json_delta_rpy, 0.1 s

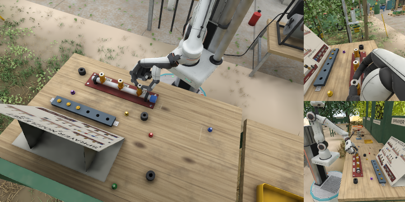R 548 6 88, 68 7 -73, 10 -100 0, 6, tips 24 45 154, 25 83 157, 9 63 94, -14 59 84, -31 58 76. Camera 946 340 767, -47 -29 -83, -64 76 9

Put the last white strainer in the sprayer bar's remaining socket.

{"arm": {"position": {"x": 0.1, "y": 0.4, "z": -1.7}, "grip": 0.00}}
